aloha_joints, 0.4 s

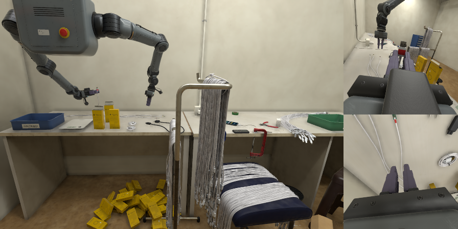R joints 81 53 -125 79 -40 13 36, 472 -392 127, 2 22 -98, -99 13 1, 16. L joints 49 15 -94 30 1 98 51, 484 45 231, -34 -92 21, -94 35 1, 15. Torso joints 559. Base. Camera -985 -529 440, 96 -5 -27, -4 -100 2
[0.854, 0.255, -1.646, 0.522, 0.026, 1.706, 0.891, 0.16, 1.410, 0.932, -2.181, 1.373, -0.705, 0.227, 0.632, 0.17, 0.559, 0.000, 0.000, 0.000]

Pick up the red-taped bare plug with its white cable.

[0.860, 0.242, -1.657, 0.492, 0.026, 1.739, 0.890, 0.00, 1.289, 0.868, -2.173, 1.222, -0.736, 0.080, 0.590, 0.17, 0.558, 0.000, 0.000, 0.000]
